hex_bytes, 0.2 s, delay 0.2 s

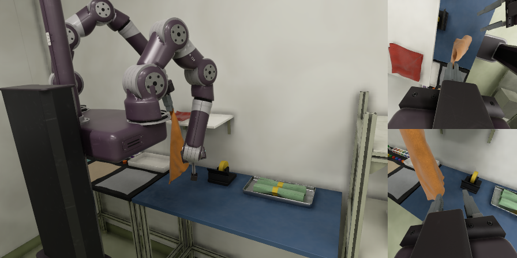R -25 418 1037, 0 45 89, 99 -15 7, 49. L -125 220 1160, 19 97 12, -45 20 -87, 2. Base. Camera 1480, -2 27 96, 100 6 0

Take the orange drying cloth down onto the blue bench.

7F47FC80B8008077E37AB800800800800800800FFF800800800
